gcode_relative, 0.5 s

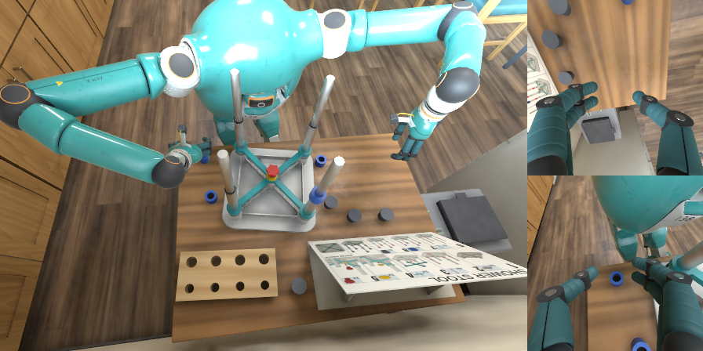R 203 -258 150, -71 30 -64, 38 92 0, 47, tips 0 -33 145, 12 31 147, -12 31 147. L 460 300 198, -1 1 -100, -87 49 1, 49, tips 0 34 145, 12 -32 146, -12 -32 146. Base. Camera 669 -243 787, -40 20 -89, 38 92 4

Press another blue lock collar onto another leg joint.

T1 G91 G1 X-21.8 Y8.4 Z-61.6 A0.0 B0.3 C2.7 S47.3
T2 G91 G1 X0.0 Y0.0 Z0.0 A0.0 B0.0 C0.0 S48.9
